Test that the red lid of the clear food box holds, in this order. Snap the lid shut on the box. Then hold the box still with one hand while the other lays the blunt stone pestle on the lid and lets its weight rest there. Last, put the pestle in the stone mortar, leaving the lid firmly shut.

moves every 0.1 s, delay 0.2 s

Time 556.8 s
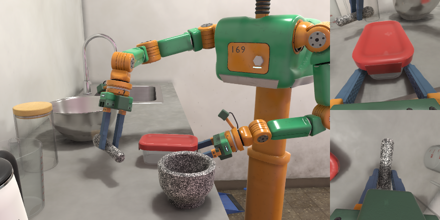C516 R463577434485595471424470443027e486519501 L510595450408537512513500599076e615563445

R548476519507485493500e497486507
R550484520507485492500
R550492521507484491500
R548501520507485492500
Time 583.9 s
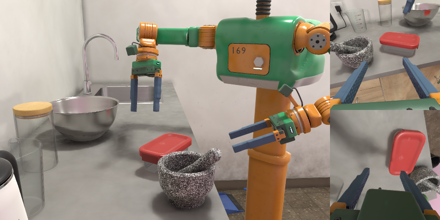C516 R482558459495594468583486446070e486508529 L540573422408537512513500599080e642529414

hold
hold
hold
hold
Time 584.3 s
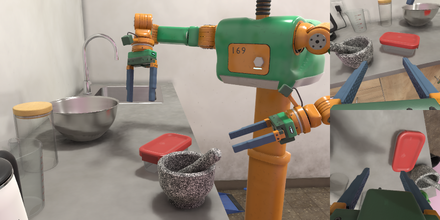C516 R480555461495595468583486446070e487507530 L540573422408537512513500599080e642529414

hold
hold
hold
hold
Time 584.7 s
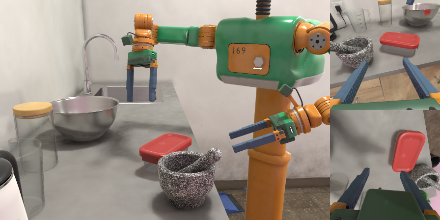C516 R480555461495595468583486446070e487507530 L540573422408537512513500599080e642529414

hold
hold
hold
hold
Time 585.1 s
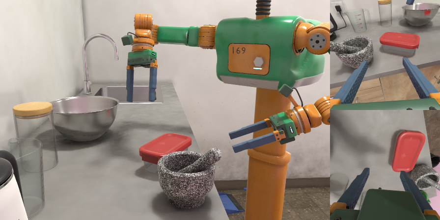C516 R480555461495595468583486446070e487507530 L540573422408537512513500599080e642529414

done
